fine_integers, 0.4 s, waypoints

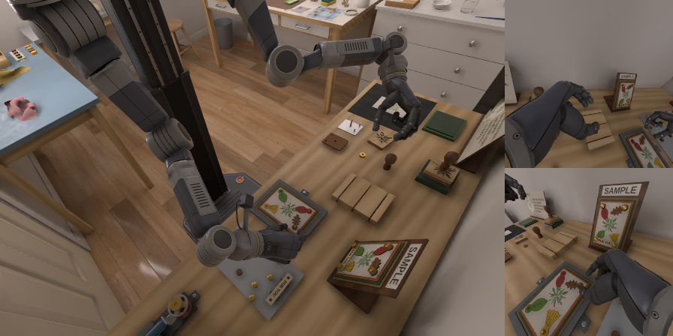R 545 -86 857, -25 65 -72, 94 34 -2, 14, tips 15 26 124, 16 68 125, 7 43 74, -10 41 65, -21 39 59. L 595 242 1000, 1 -80 -60, -100 -1 0, 40, tips 15 -20 124, 24 -74 126, 7 -75 126, -10 -40 66, -22 -39 60. Base. Camera 723 -316 1484, -50 39 -77, 71 70 -11
54454,-8579,85678,-14187,-19958,-5483,1431,1534,2640,12416,1572,6796,12505,660,4347,7369,-997,4064,6534,-2109,3902,5879,59534,24182,100027,16788,-16582,8394,3984,1503,-1969,12415,2376,-7439,12556,677,-7467,12578,-981,-3999,6633,-2153,-3870,5982,0,0,0

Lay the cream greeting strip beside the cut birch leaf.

58201,-16842,85896,-16666,-19413,-5822,859,1527,3041,12396,1562,6466,12481,611,4349,7244,-995,3998,6430,-2131,3953,5811,59553,24155,100021,16797,-16587,8383,3993,1514,-1960,12417,2373,-7445,12554,675,-7472,12575,-985,-3995,6624,-2115,-3919,5948,-1,0,1
